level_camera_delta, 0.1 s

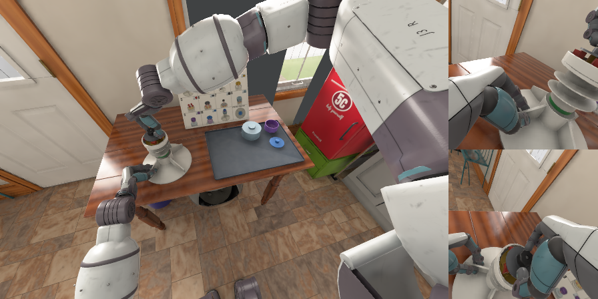R -293 437 439, 2 100 0, -83 2 56, 24, tips 24 28 133, 25 89 135, 9 55 93. L -343 608 367, 41 59 69, 86 1 -51, 0, tips 21 -45 153, 29 -65 154, 5 -65 154. Base. Head -17 51. Camera 1402, 0 78 63, 100 0 0

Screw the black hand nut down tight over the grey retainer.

R499500501499473501501t500500500i500501500m500500500 L500500500500500500499t503477491i500510496m502512494
